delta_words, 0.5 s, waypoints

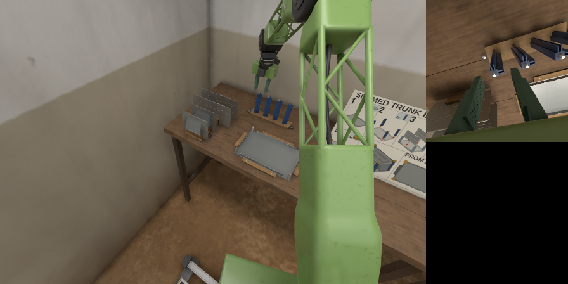R 244 553 885, 0 100 0, 80 0 -60, 44. Camera 706, 0 73 69, 100 0 0

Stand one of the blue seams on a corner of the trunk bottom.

R down 55 near 1 tipaway 0
